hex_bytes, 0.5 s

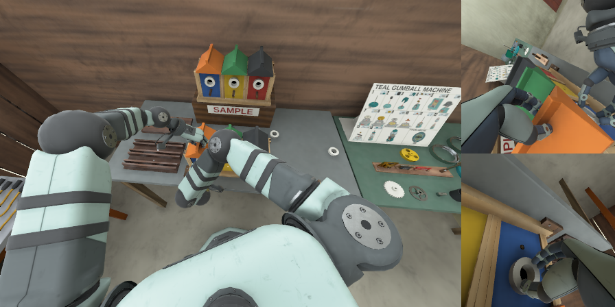R -141 641 345, 11 4 99, -64 77 4, 30, tips 13 20 104, 18 61 105, 3 64 106, -11 54 102. L -136 541 385, 3 98 19, -100 1 8, 16, tips 10 -26 104, 19 -56 105, 5 -53 104, -9 -35 50. Base. Camera 1519, 0 85 53, 100 0 0

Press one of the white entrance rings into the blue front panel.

81782D7198008008008FD80D7DA7F67FF8228007FB8748108037AB7D97F6800807800800800FBD8008008008008008008008008008008008008097FC7FC
